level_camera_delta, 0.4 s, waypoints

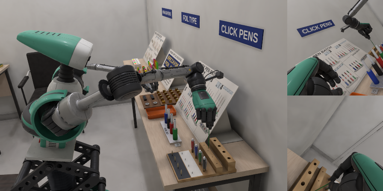R 210 491 803, 2 99 -11, 17 -11 -98, 0, tips 15 39 124, 17 54 126, 6 44 69, -10 40 62, -22 39 56. L 8 507 1245, 51 74 -44, -63 67 39, 8, tips 15 -35 125, 21 -58 125, 4 -59 126, -12 -59 122, -28 -61 110. Base. Camera 1446, -3 40 92, 100 8 0

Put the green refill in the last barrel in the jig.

R484420518500500500500t501503499i500496499m500500500r500500500l500500500 L500500500500500500501t500500500i500501501m500500500r500500500l500500500 B500500500
